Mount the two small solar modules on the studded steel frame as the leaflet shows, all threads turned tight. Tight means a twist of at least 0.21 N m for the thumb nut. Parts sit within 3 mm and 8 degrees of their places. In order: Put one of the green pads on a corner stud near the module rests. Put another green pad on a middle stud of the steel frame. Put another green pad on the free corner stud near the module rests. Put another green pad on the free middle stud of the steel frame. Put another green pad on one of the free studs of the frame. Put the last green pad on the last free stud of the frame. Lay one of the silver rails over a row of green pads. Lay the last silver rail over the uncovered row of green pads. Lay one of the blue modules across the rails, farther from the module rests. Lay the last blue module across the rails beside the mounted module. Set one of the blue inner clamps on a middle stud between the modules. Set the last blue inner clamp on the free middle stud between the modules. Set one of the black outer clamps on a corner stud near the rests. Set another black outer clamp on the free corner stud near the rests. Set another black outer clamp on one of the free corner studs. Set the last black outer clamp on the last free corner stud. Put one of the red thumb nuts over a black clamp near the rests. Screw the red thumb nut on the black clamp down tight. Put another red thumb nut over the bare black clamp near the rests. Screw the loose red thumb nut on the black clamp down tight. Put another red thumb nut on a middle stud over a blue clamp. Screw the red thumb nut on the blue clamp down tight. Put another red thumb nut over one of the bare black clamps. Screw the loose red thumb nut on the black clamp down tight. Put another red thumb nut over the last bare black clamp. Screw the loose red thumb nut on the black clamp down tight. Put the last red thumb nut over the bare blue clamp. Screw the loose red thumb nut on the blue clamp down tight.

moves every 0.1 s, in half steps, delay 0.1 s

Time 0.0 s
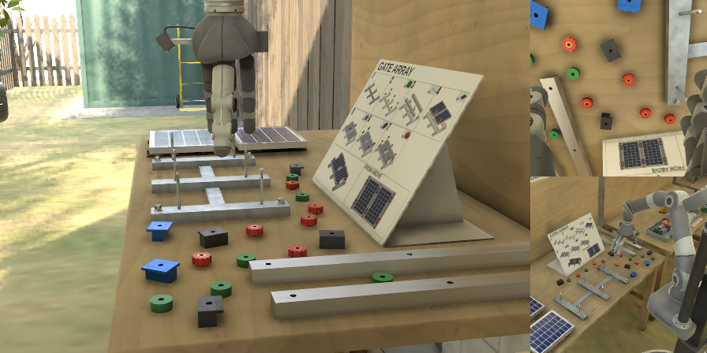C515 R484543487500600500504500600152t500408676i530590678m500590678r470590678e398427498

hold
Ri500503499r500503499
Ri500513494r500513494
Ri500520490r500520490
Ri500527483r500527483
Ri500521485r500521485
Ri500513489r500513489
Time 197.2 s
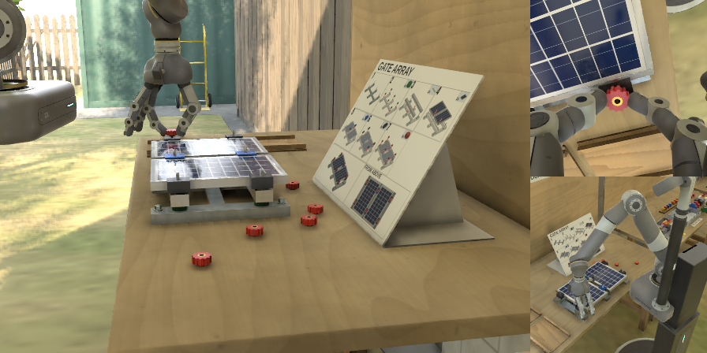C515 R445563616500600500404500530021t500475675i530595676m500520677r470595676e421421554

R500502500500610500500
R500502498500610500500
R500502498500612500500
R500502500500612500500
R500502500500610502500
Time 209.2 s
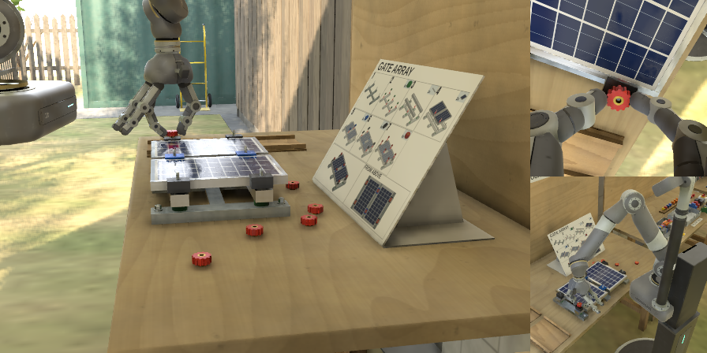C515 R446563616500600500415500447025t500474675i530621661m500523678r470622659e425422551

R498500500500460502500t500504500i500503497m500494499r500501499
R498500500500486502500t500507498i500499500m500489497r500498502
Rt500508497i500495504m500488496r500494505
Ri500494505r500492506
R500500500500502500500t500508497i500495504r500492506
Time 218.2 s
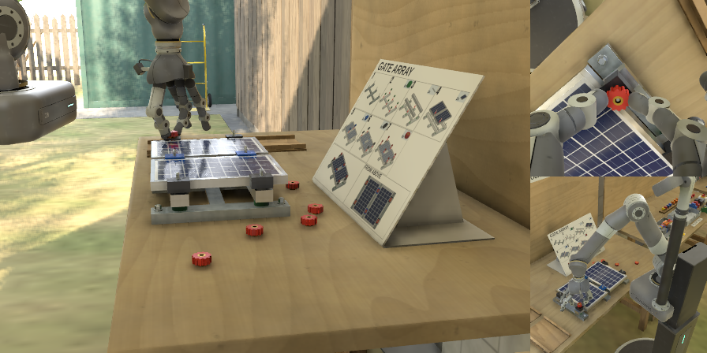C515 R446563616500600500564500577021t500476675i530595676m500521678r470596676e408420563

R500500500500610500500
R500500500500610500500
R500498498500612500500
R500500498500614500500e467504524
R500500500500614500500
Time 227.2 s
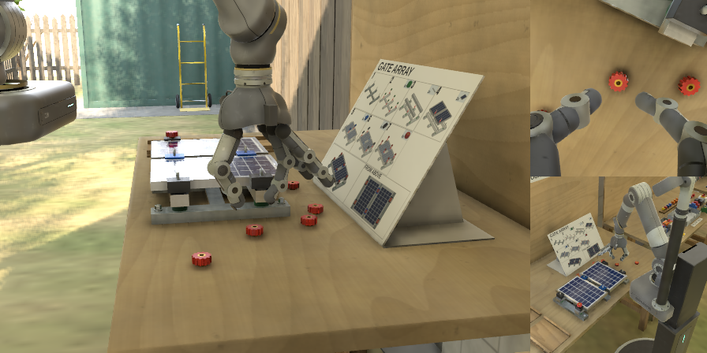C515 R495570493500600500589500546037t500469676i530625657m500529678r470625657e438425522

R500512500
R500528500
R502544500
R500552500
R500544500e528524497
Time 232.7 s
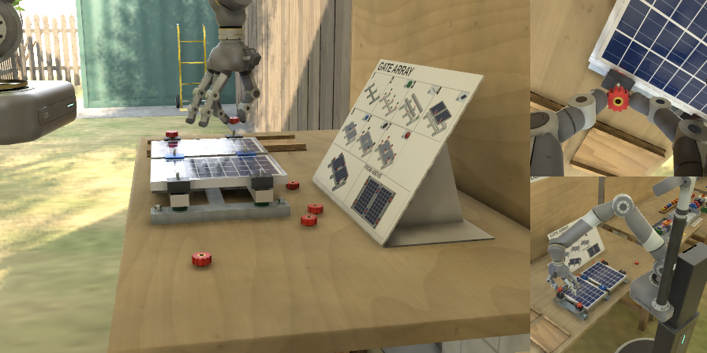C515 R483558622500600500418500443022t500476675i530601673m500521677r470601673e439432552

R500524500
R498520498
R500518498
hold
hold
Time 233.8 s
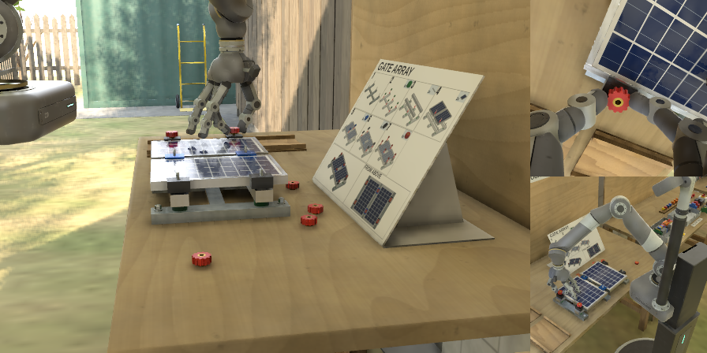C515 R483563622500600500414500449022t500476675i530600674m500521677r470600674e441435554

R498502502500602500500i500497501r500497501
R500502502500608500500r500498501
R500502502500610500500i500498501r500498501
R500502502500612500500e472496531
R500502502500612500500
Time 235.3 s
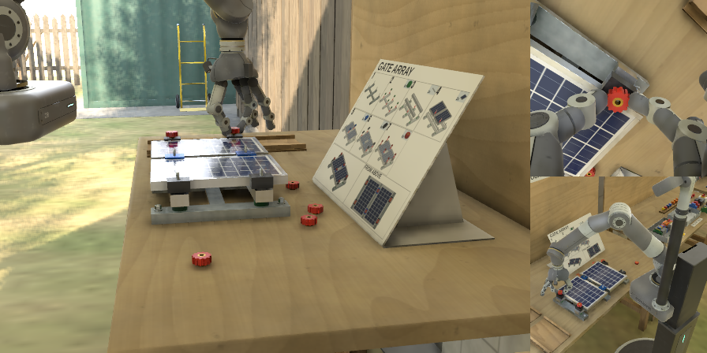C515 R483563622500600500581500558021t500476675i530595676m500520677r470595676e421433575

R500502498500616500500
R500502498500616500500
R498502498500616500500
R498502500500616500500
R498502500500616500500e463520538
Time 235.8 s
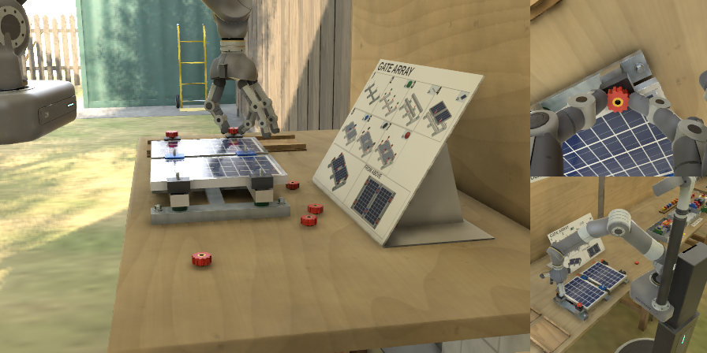C515 R483563622500600500588500453021t500476675i530595676m500520677r470595676e413436583

R498500500500618500500
R498502500500616500500
R498502500500616500500
R498500500500616500500
R498502500500616500500
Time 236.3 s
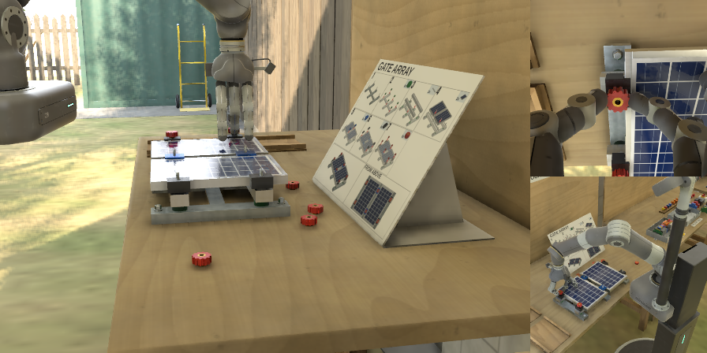C515 R483563621500600500496500400021t500476675i530595676m500520677r470595676e404442593

R498500500498604500500t500504499m500495499
R498498500498580500500t500501500m500499500e472534531
R500498500500540500500t500499500m500501500
R500498500500488500500t500497500m500503500
R500498498500442500500t500496500m500504500
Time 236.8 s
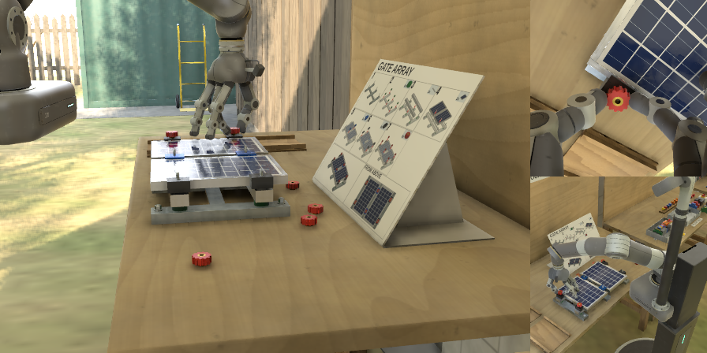C515 R483563622500600500424500435023t500475675i530595676m500522677r470595676e397450601

R500498498500408500500m500503500
R500500498500390500500i500502499r500502499
R502500500500384500500i500514493m500502500r500514493
R502498500500386500500t500499500i500517491m500503500r500520489
R500498500500386502500t500499500i500519488m500503501r500519488
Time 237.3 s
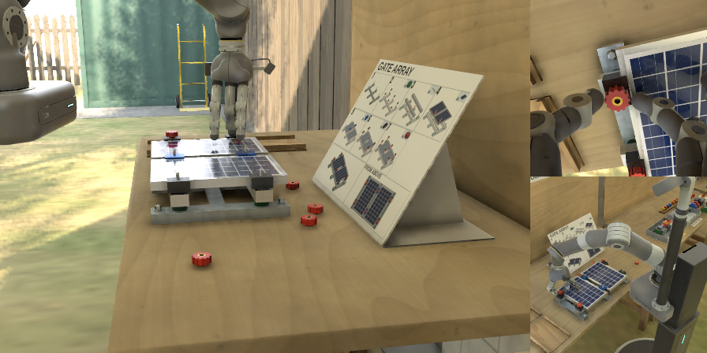C515 R483563621500600500500500400031t500471676i530599675m500525677r470599674e404442593

R500498500500386502500t500499500i500514490r500514490
R502500500502386500500t500499500i500512490r500511491e530482469
R500500500502384500500i500508493
R498500500500384500500i500505496r500504496
R500498500500386500500i500503498r500502498
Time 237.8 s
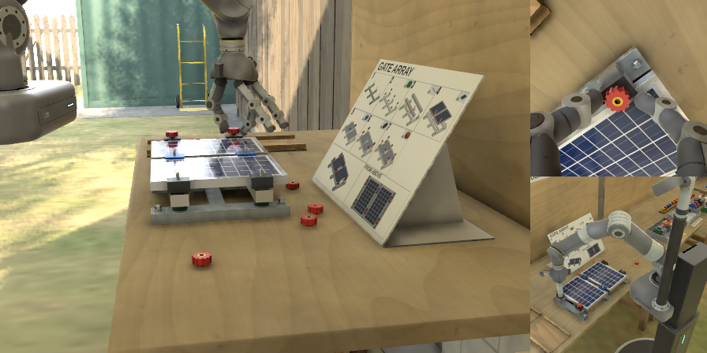C515 R483563622500600500590500456035t500470676i530622659m500528678r470622659e413436583

R500498500500388500500
R500500500500386500500
R500500500500386502500
R500500500500388502500
R500500500500390500500e521498476
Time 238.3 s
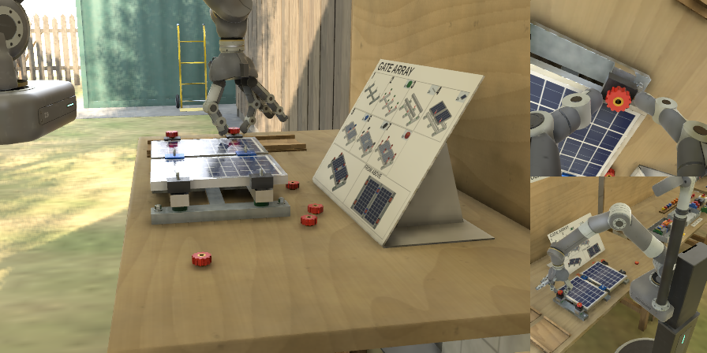C515 R483563622500600500579500561035t500470676i530625657m500528678r470624657e422433574

R498500500500390500500
R498500500500392500500
R500500500500392500500
R500500500500392500500
R498500500500392500500
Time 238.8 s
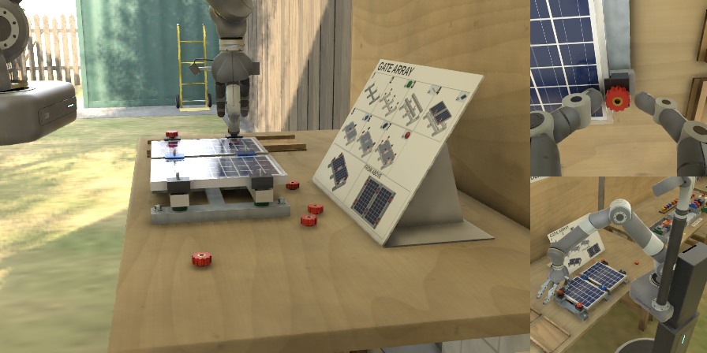C515 R483563622500600500485500599035t500470676i530625657m500528678r470624657e428432567

R498500498500390500500
R500500498500390500500e520502480
R500500498500392500500
R500500500500392500500t500503500m500497500
R500500498500392500500t500510500m500495500
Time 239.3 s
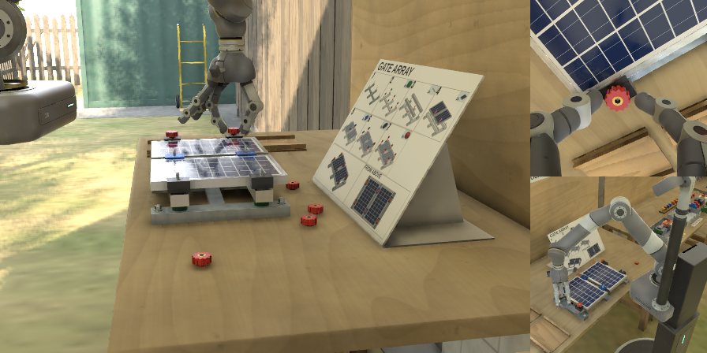C515 R483563622500600500406500535035t500470676i530625657m500528678r470624657e435433560

R500500498500394500500t500504500m500495500
R500500500500408500500t500505500m500495500
R498500502500430500500t500499500m500495500
R498500500500460500500t500501500m500499500
Rt500504499i500499501m500495498r500498502
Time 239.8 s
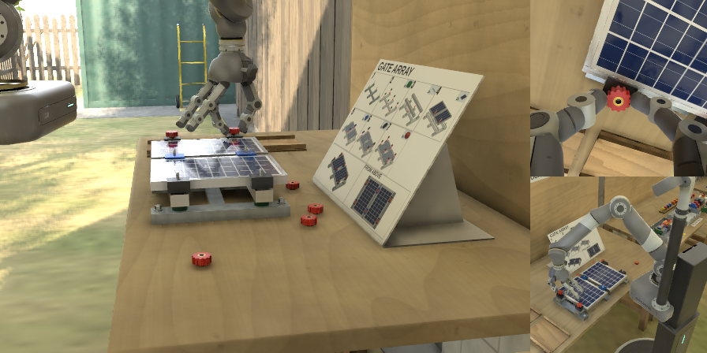C515 R483563622500600500415500447024t500475676i530625657m500522678r470624657e441435554

Rt500507498i500495504m500492497r500494505
Rt500508497i500491508m500490496r500493506
Rr500492506
R500500500500520500500t500508498i500492506m500489497r500492506
R500500500500546500500i500492506r500492506
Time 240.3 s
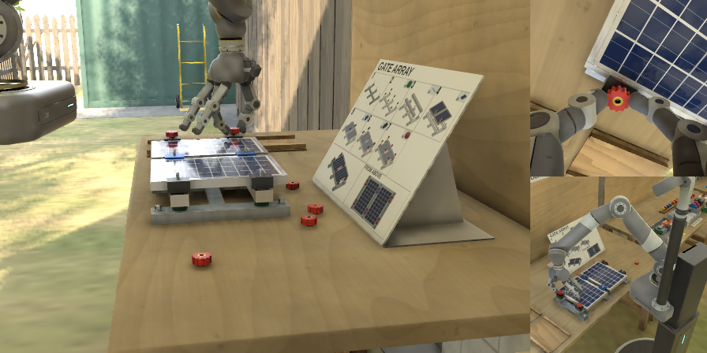C515 R483563622500600500418500442021t500476676i530617663m500520677r470617663e441435554

R500500500500576500500i500492505r500492505e479494522
R500500500500598500500i500492505r500492505
R500500500500608500500r500492505
R500502500500608500500i500494504r500492505
R500502500500608500500i500494503r500492504
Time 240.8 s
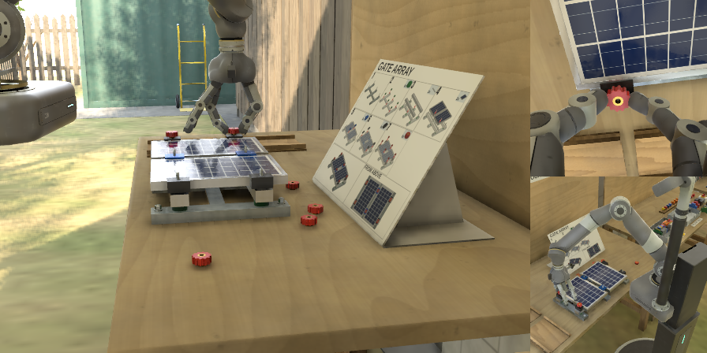C515 R483563622500600500401500514021t500476676i530606671m500521678r470605671e436433559

R500500500500610500500
R500500500500610500500i500498501r500496502
R500500500500608500500i500497501m500489496r500497501e472498531
R500500500500610500500
R500500500500610500500
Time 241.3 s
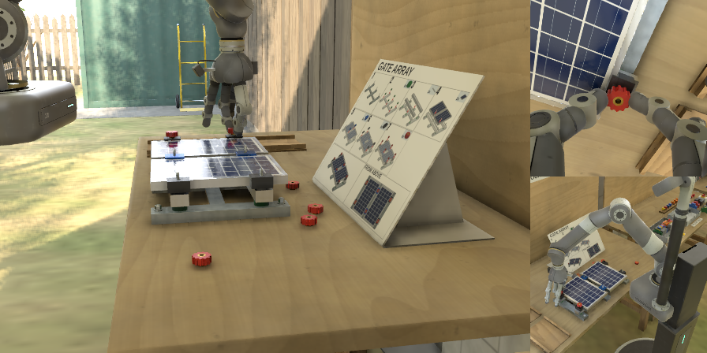C515 R483563622500600500464500593021t500476676i530600674m500521678r470596676e430432566

R500500500500608500500i500497501
R500500500500608500500
R500500500500610500500
R500500500500612500500
R500500500500614500500e470506533
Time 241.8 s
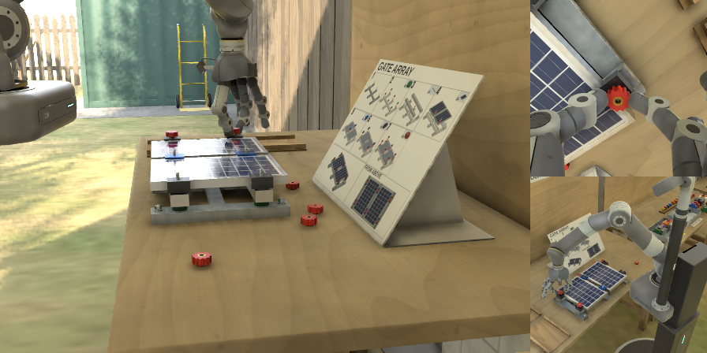C515 R483563622500600500572500569021t500476676i530595676m500520678r470595676e422433574

R500500500500614500500
R500500500500614500500
R500500498500616500500
R500500498500616500500
R500500500500614500500e464516536
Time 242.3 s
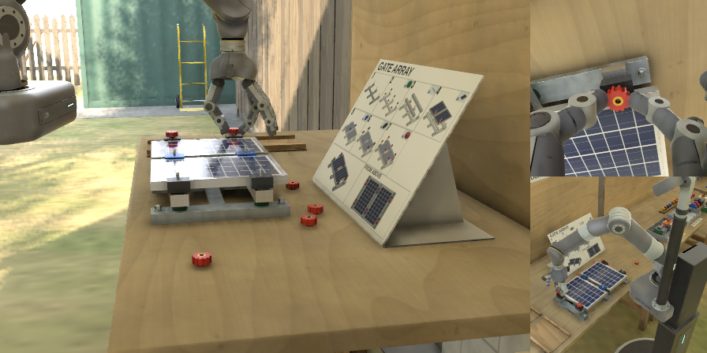C515 R483563622500600500597500476021t500476676i530595676m500520678r470595676e415435581

R500500500500614500500
R498500500498614500500
R498500500498614500500
R500500500500614498500
R500500500500614498500
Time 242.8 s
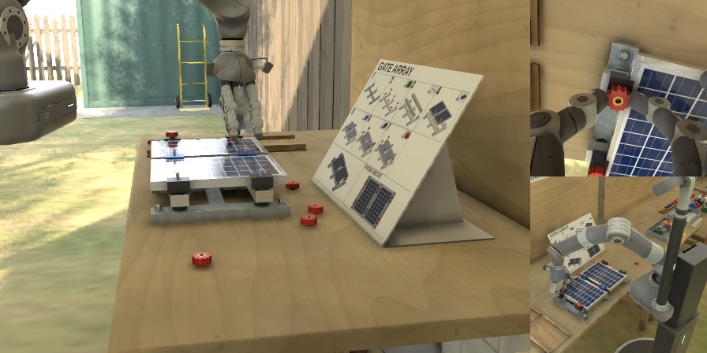C515 R483563622499600500522500402021t500476676i530595676m500521678r470595676e406440591

R498500498500614500500
R500500500500608500500t500505498m500493498
R500498500500586500500t500501500m500498500
R500498500500550500500t500499500m500501500
R500498498500498500500t500498500m500502500e498504504
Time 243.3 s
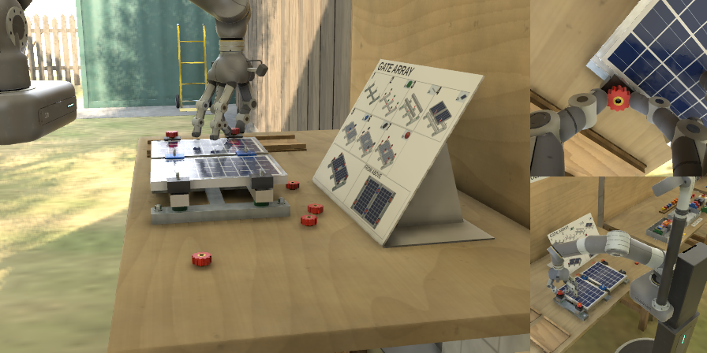C515 R483563622500600500428500430022t500476676i530595676m500521678r470595676e398448600

R500498498500450500500t500496500m500503500
R500500498500414500500t500495500i500504498m500505500r500504498
R500500498500392500500t500495500i500515492m500505500r500515492
R500498500500384500500i500520488r500517491
R500498500500386500500i500519488r500516490
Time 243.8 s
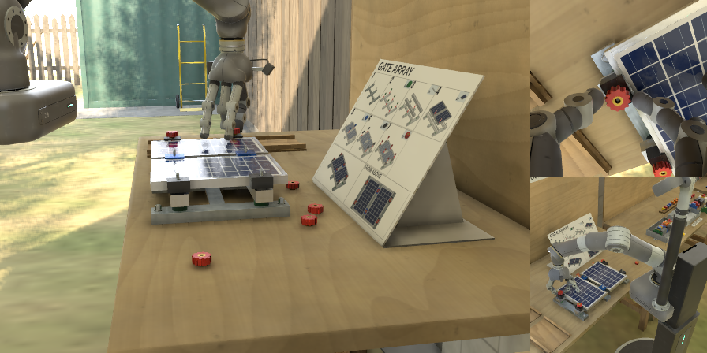C515 R483563621500600500473500404033t500471676i530600674m500527678r470600673e402444595

R502500500500386500500i500515489r500514490
R502500500500384500500r500512491
R500498500500386500500i500506495r500509493
R500498500500386500500
R500500500500386500500e527488471
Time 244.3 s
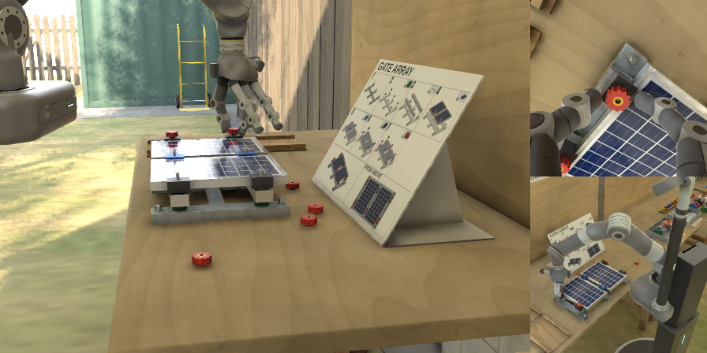C515 R483563622500600500574500433036t500469676i530622659m500528678r470623659e411436585

R500500500500386502500i500501499
R498500500500386502500
R500498500500386500500
R500500500500386500500
R500500500500388500500
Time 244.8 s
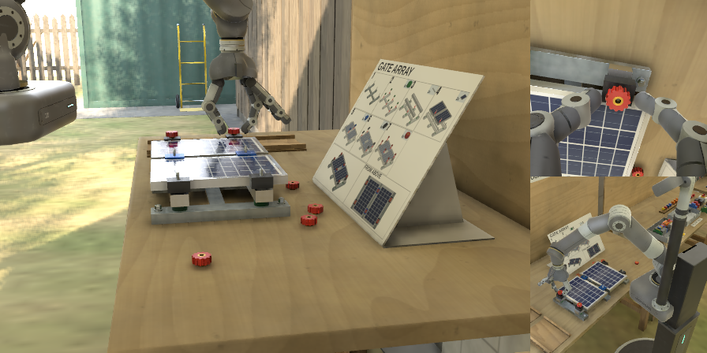C515 R483563622500600500593500538036t500469676i530624657m500528678r470624657e419433576

R500500500500390500500
R498500498500390502500e523498476
R498500498500390502500
R500500500500390500500
R500500500500392500500
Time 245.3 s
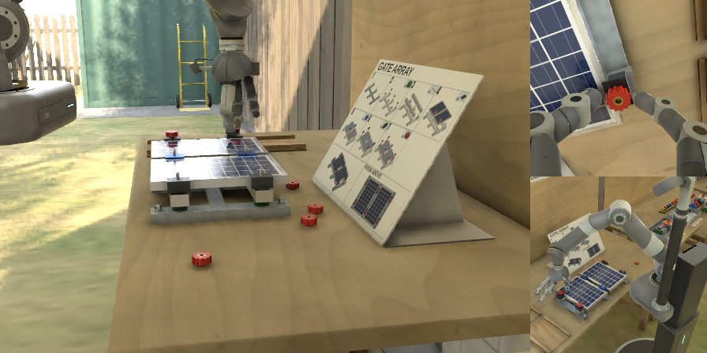C515 R483563622500600500510500600036t500469676i530624657m500528678r470624657e427432569

R498500500500392500500
R500500500500392500500
R500500498500392500500
R500500498500392500500e520504480
R498500498500392502500t500503500m500498500
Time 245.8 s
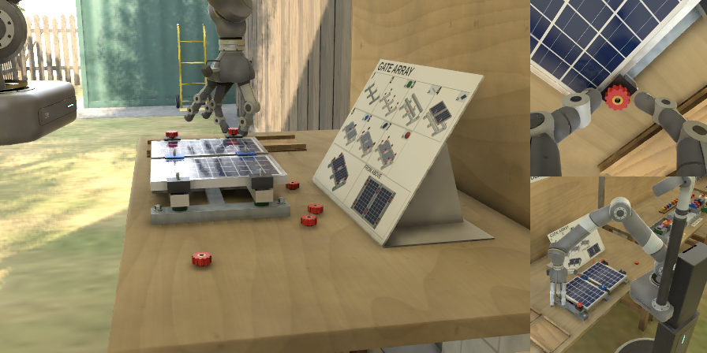C515 R483563622500600500418500557036t500469676i530624657m500528678r470624657e434433561

R498500500500392502500t500506500m500494500
R502500500500392500500
R500500500500404500500t500506500m500494500
R498500500500426500500t500506500m500495500
R500500500500454500500t500503499i500499501m500496499r500499500
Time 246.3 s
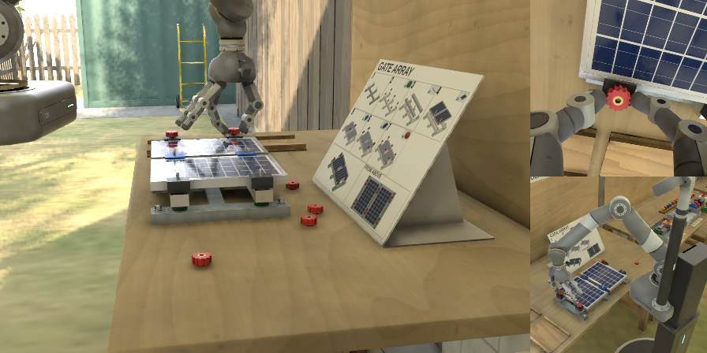C515 R483563622500600500408500460026t500474676i530624657m500523679r470624657e440435555

Rt500506497i500495504m500492496r500495504
R500500500500498500500t500508497i500493506m500488495r500493506
Ri500492506r500492506
Rt500508497i500492506m500488496r500492506
R498498500500516500500i500492506r500492506
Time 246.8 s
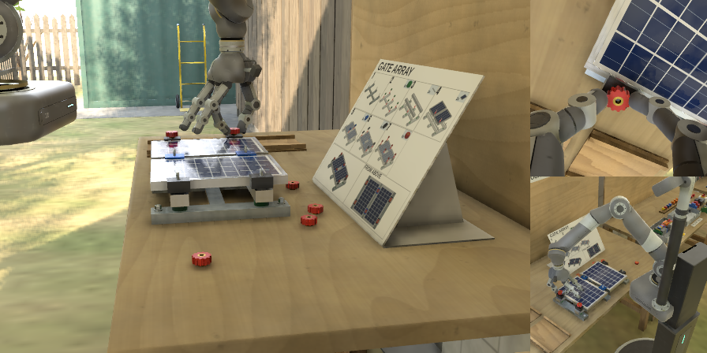C515 R483563622500600500418500442022t500476676i530618662m500521678r470617663e442435554

R498500500500540500500i500492505r500492505
R498500500500568500500i500492505r500492505
R498500500500594500500i500492505r500492505e475490523
R500500500500608500500i500492505r500492505
R500500500500610500500i500492504r500492504
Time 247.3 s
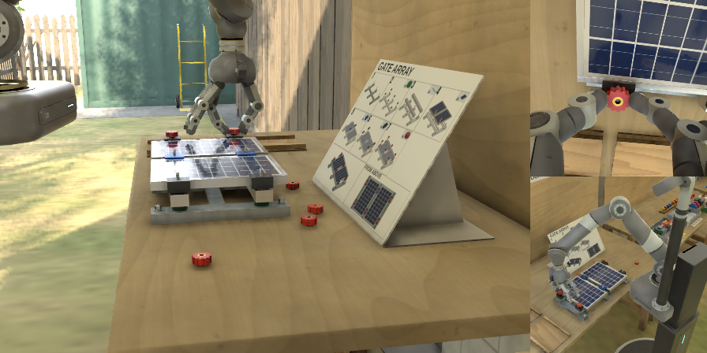C515 R483563622500600500401500489022t500476676i530606670m500521678r470605671e438434557

R500500500500610500500i500492504r500494503
R500500500500610500500i500494503r500495502
R500498500500608500500
R500498500500608500500e471496529
R500500500500610500500
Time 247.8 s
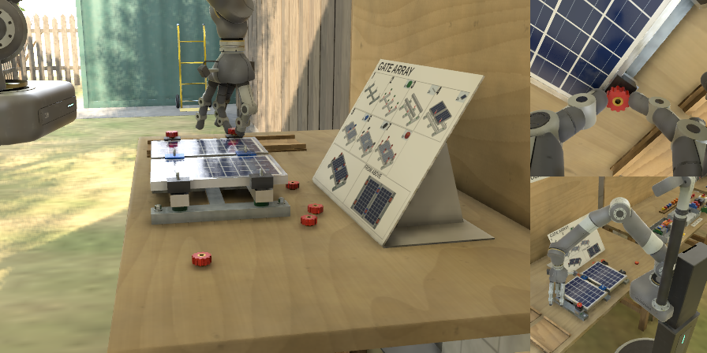C515 R483563622500600500442500581022t500476676i530596676m500521678r470596676e432433563

R500500500498610500500
R500500500498608500500
R500500500500608498500
R500498500500610498500
R500498500500612500500
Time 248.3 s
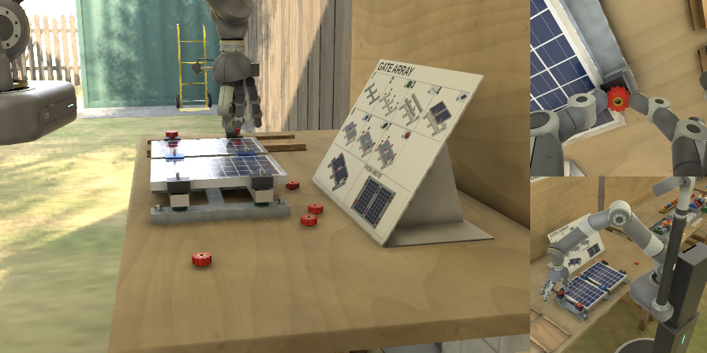C515 R483564622500600500542500591022t500476676i530595676m500521678r470595676e425433571

R500500500500614500500e470506531
R500498498500614500500
R500498498500614500500
R500500498500614500500
R500498498500614500500e468512535
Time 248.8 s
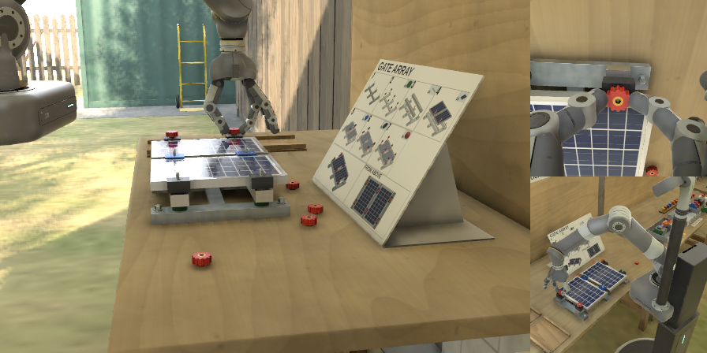C515 R483564622500600500600500503022t500476676i530595676m500521678r470595676e417434579

R500498498500614500500
R498500500500614500500
R498498498500616500500
R498500498500616500500
R498500500500614500500
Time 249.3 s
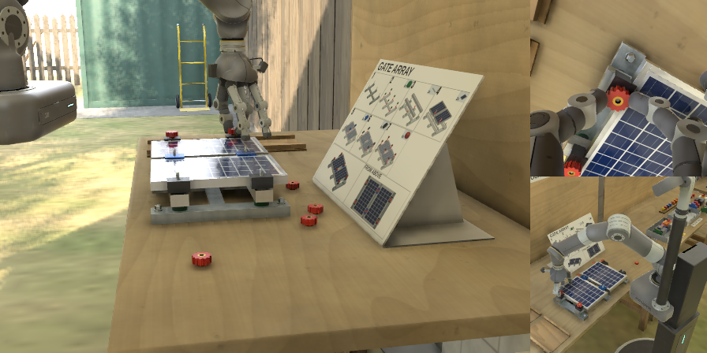C515 R483564622500600500547500412022t500476676i530595676m500521678r470595676e409438588

R498498500498614500500e461532540
R498498500498614500500
R498498500500610500500t500506498m500492497
R500498500500590500500t500502499m500497499
R500496500500560500500t500499500m500501500
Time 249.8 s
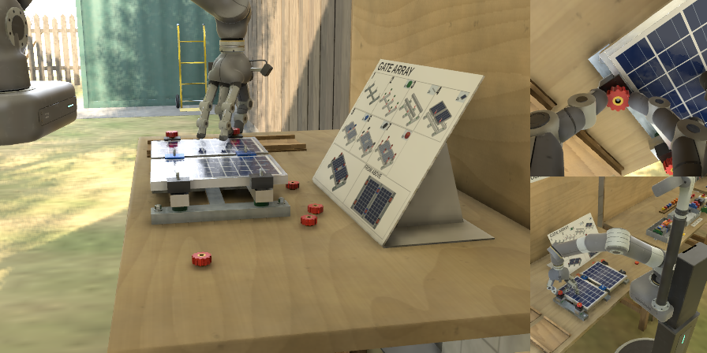C515 R483564622500600500442500418022t500475676i530595676m500521678r470595676e399447598

R498496500500510498500t500498500m500502500
R498498498500460500500t500497500m500503500
R500500498500418500500t500496500m500504500
R504500498500394500500t500495500i500514492m500505500r500514493
R502498498500386500500t500497500i500520489r500520489
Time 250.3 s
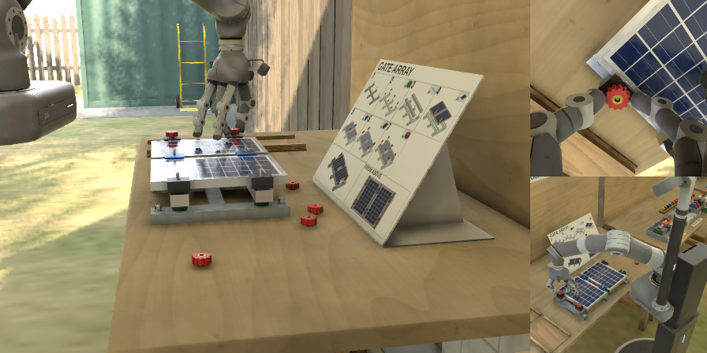C515 R483563622500600500448500414029t500472676i530595676m500525678r470595676e400446598

R500498500500384500500i500520488r500519488
R500500500500384500500i500516489r500514490e530476467
R500500500500386500500i500510492r500510492
R500500500500386500500i500507494r500507494
R500498500500386500500
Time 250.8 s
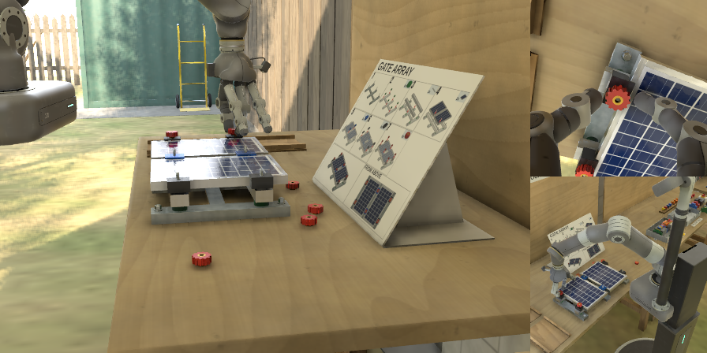C515 R483563622500600500554500416035t500469676i530621660m500528678r470621660e409438588

R500498500500386500500r500504496
R500500500500386502500
R500500500500386502500
R500498500500386500500r500505496e525490473
R500498500500386500500
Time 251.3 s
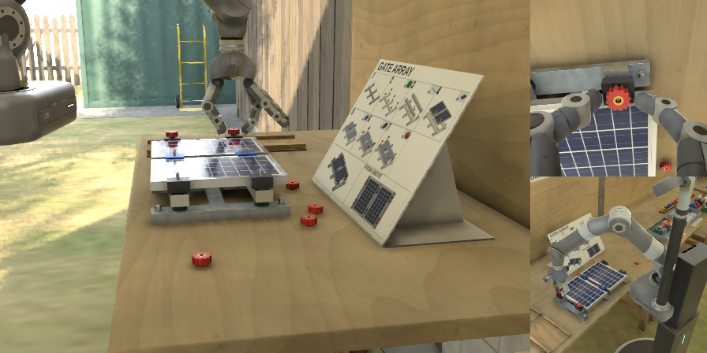C515 R483563622500600500599500512035t500469676i530624657m500528678r470621660e418434578

R500500500500386502500r500502498
R500500498500388502500
R500500500500390500500
R498500500500392500500e521498478
R498500500500392500500
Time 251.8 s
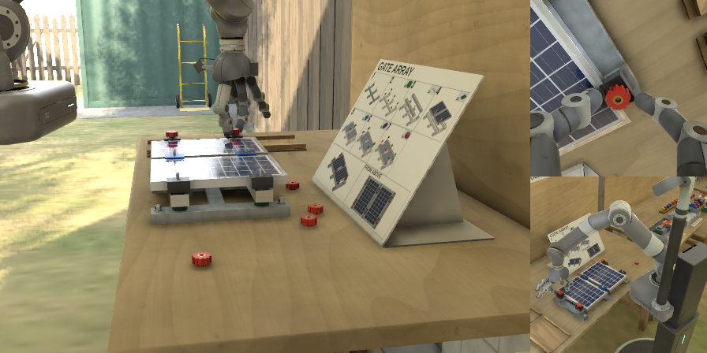C515 R483563622500600500535500594035t500469676i530624657m500528678r470625657e425432570

R500500500500390500500
R500500498500392500500
R498500498500392502500
R498500500500392502500
R500500500500392500500e520504480
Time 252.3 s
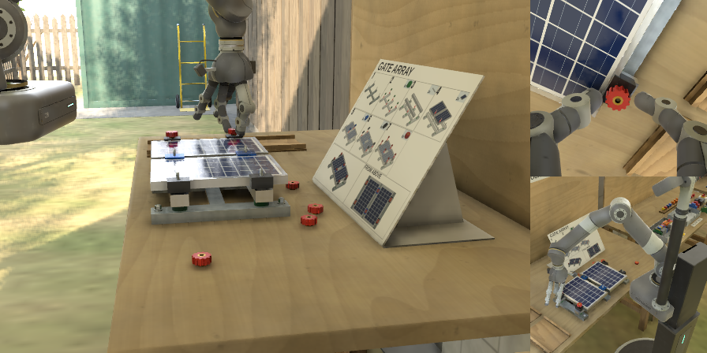C515 R482563622500600500435500576035t500469676i530624657m500528678r470625657e432432563

R500500498500392500500
R500500498500392500500t500508500m500495500
R502500498500390500500t500510500
R500500500500400500500t500505500m500495500
R498500500500422500500m500495500
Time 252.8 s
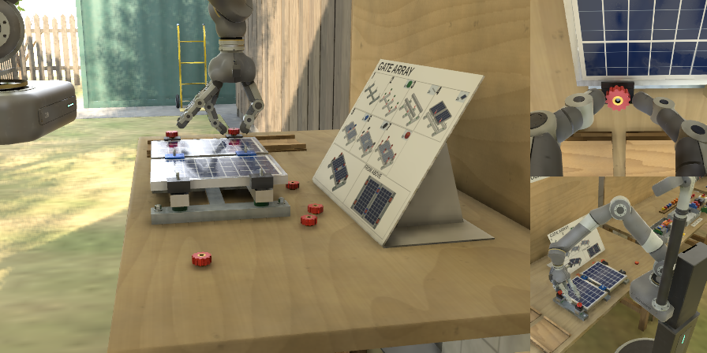C515 R483563622500600500402500481027t500474676i530624657m500525678r470625657e439434556

R498500500500450500500t500499500m500499500
R498500502500478500500t500504499i500499501m500496499r500499501
Rt500508498i500495504m500493497r500494505
Rt500510497i500493506m500489496r500493506
Ri500492506r500492506
